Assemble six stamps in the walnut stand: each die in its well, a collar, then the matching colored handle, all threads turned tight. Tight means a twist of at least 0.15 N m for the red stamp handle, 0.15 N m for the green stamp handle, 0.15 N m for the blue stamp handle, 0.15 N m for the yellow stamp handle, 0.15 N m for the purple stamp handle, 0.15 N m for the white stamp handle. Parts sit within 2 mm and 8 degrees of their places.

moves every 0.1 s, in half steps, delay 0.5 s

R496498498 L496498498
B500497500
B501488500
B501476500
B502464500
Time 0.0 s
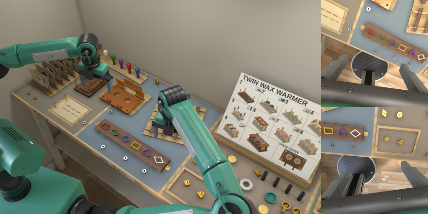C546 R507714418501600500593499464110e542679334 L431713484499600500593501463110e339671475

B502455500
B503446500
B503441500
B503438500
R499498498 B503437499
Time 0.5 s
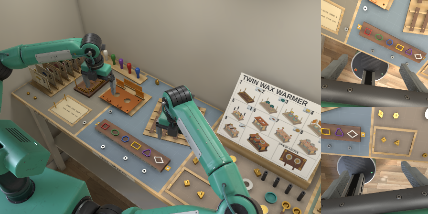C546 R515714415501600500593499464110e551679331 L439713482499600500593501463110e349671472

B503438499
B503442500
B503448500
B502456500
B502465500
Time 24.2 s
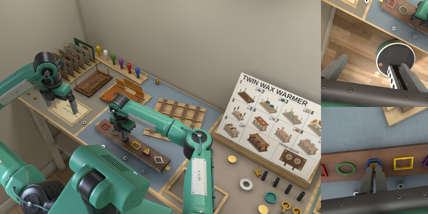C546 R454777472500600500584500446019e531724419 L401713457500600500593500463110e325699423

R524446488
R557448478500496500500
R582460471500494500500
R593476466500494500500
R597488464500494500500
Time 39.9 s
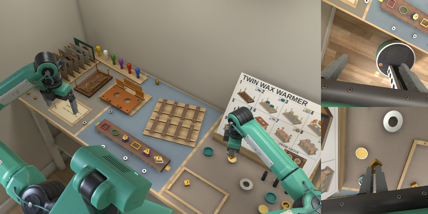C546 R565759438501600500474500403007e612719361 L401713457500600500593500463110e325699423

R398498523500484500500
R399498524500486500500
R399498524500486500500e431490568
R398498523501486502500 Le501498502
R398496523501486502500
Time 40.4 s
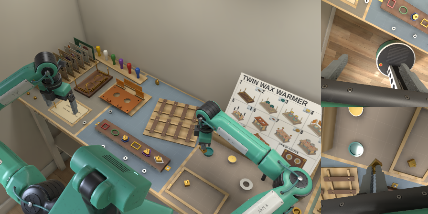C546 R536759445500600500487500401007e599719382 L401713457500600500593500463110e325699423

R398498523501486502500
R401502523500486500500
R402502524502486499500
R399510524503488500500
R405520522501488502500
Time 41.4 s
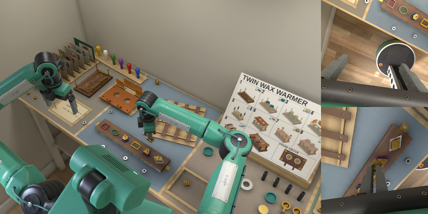C546 R478761460501600500514500401007e556717413 L400713457500600500593500463110e325699423

R502504496
hold
hold
hold
hold
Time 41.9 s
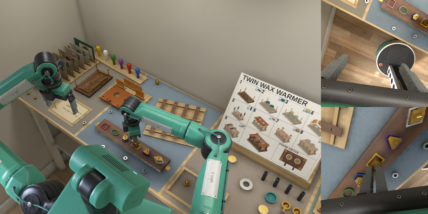C546 R467774463500600500521500402007e548723416 L401713457500600500593500463110e325699423

R503498498
hold
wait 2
R502500496
R501506494500498500500
R501510494
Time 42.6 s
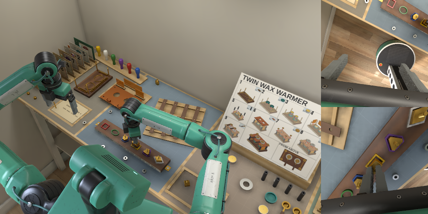C546 R467774463500600500521500402007e548723416 L401713457500600500593500463110e325699423

R500510497
R502508499
R500508497
hold
hold
R503500498500500500524
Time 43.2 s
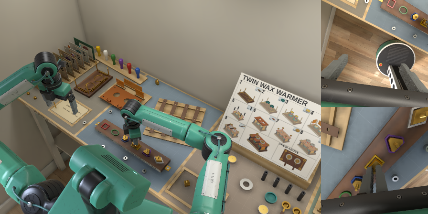C546 R467776462500600500522500402007e548724416 L401713457500600500593500463110e325699423

hold
hold
hold
R500494497
R499476496
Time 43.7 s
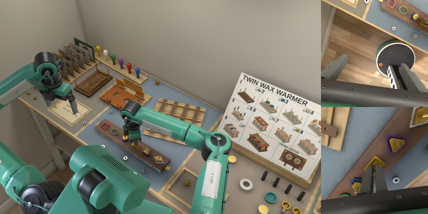C546 R467777462500600500522500402013e548725416 L401713457500600500593500463110e325699423

R495458491502498499500
R485464478500486500500
R477480465500474500500
R476490463500468500500
R477496465500468500500
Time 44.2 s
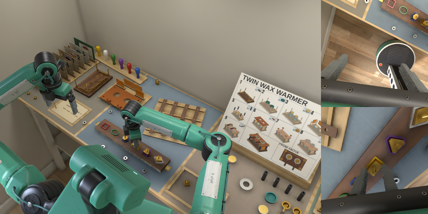C546 R467776462500600500522500402031e548724416 L401713457500600500593500463110e325699423

R477502465500468500500
R478506466500470500500
R481512469500468500500
R484522474498470501500
R488528482498474501500
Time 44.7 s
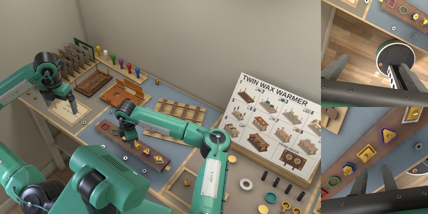C546 R461771455500600500544500410031e546721416 L400713457500600500593500463110e325699423

R494530489500478500500
R499520493500486500500
hold
hold
hold
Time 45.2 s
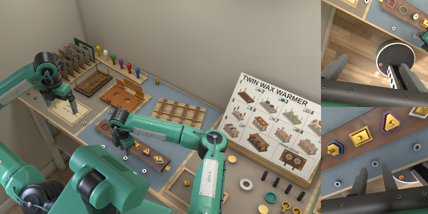C546 R456776448500600500567500426031e544723417 L401713457500600500593500463110e325699423

R500520500
R500540500
R500542497
R502532496
R502516499
hold
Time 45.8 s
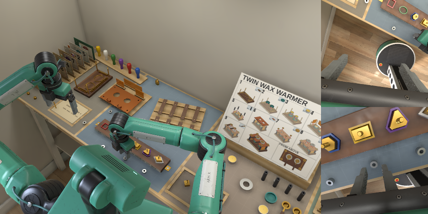C546 R455779447500600500572500430031e544726417 L401713457500600500593500463110e325699423

R502502499500500500503
R502502499500500500470
hold
hold
hold
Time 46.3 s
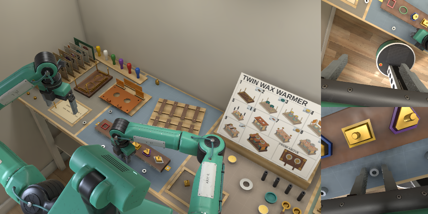C546 R455787447500600500572500430030e544729417 L401713456500600500593500463110e325699423

R502498496
R502480496500498500500
R502456499500494500500e498486501
R507432505500484500500
R513424513500474500500
R525438528500470500500
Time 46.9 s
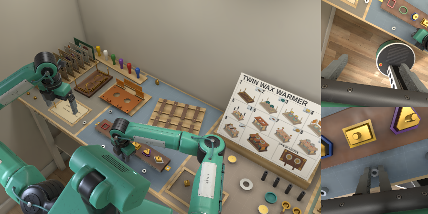C546 R455787448500600500572500430016e544729417 L400713457500600500593500463110e325699423

R534460542500470500500
R540482550500472500500
R540500550502474499500
R530512535502480499500
R517516518500488500500
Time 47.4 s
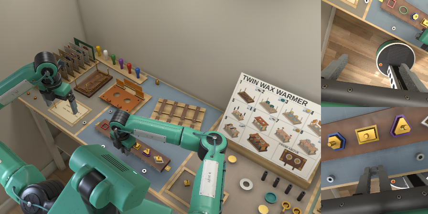C546 R457773450500600500581500442016e546722417 L400713457500600500593500463110e325699423

R508510507
hold
R500500497
hold
hold
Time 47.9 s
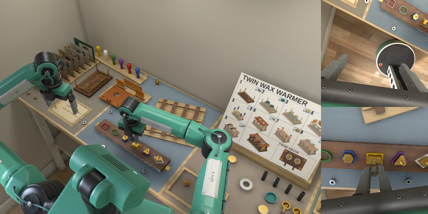C546 R466772462500600500593500462016e548721416 L401713457500600500593500463110e325699423

hold
hold
R502502496
R502506496
R500508497
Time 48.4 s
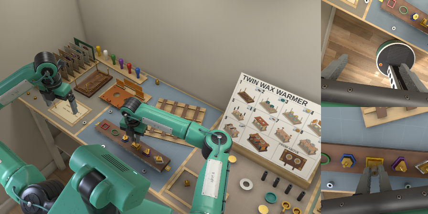C546 R467773462500600500593500463016e548722416 L401713457500600500593500463110e325699423

R500510497
R500510497
R500510497
R502510499
R503510498
R502508496
R500506497
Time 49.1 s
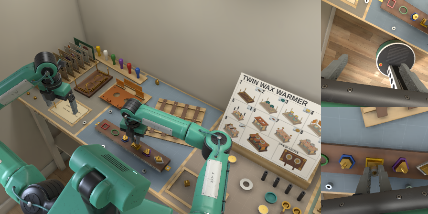C546 R467775462500600500593500463016e548723416 L401713457500600500593500463110e325699423

R500504497
hold
R502498499
hold
hold
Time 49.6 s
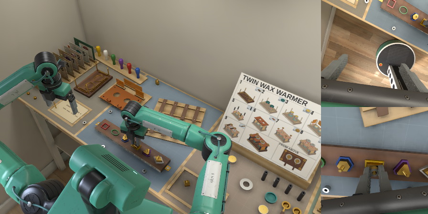C546 R467778462500600500593500463016e548725416 L401713457500600500593500463110e325699423

hold
R500498497502500499516
hold
hold
R502480496
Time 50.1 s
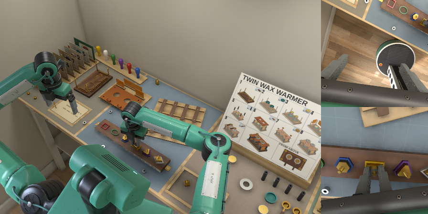C546 R467779462500600500593500463016e548725416 L401713457500600500593500463110e325699423

R504454492
R513450464
R522464429
R530478407
R534492399498500501500
